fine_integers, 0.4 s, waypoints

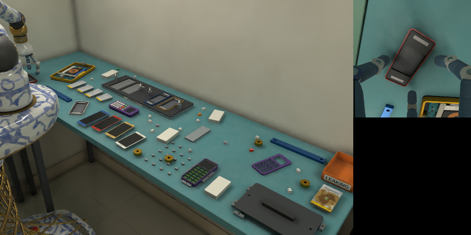R 383 499 843, 0 0 -100, 99 -12 0, 84, tips 0 -50 147, 43 25 146, -43 25 146. Base. Camera -365 -1036 1516, 67 53 -51, 63 -77 2
38309,49868,84274,23536,20767,24,8431,0,-5021,14672,4322,2524,14645,-4348,2509,14645,0,0,0

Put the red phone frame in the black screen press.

38369,50017,81361,23509,20830,-27,8482,0,-5012,14598,4354,2534,14647,-4299,2500,14649,7,-12,-1
